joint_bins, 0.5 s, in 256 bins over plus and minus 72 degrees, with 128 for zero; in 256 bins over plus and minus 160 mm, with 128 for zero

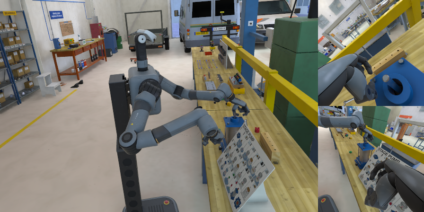R joints -36 48 41 131 100 -81 -12, 330 -383 283, -17 38 -91, 91 42 1, 11, tips 17 28 107, 26 65 108, 6 44 75, -13 40 67. L joints 48 15 -47 80 17 -69 45, 674 -38 233, 7 -2 -100, -97 23 -8, 10, tips 18 -28 107, 26 -64 108, 6 -44 74, -13 -40 67. Torso joints 803. Base. Camera -33 -1383 933, 11 92 -38, 99 -15 -7

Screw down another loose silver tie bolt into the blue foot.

128 128 128 128 128 128 128 29 128 128 128 128 128 128 128 128 128 128 128 128 128 127 127 125 126 129 130 11 128 125 128 128 131 128 128 128 128 128 128 128 128 128 128 128
